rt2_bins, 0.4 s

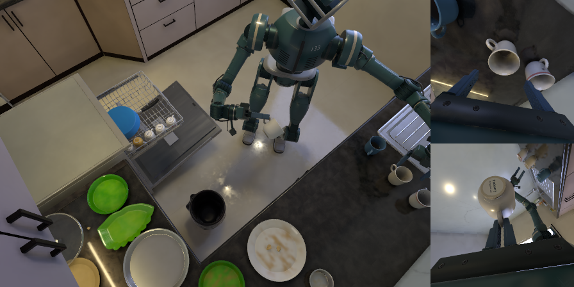R 502 -86 1165, -5 99 11, -48 7 -87, 8. L 496 595 982, 31 -13 -94, 40 91 1, 96. Base. Camera 1131 -136 2158, -42 -11 -90, -26 97 0

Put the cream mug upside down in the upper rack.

0 128 128 128 128 128 128 254 129 127 91 129 127 147 32 128 128 128
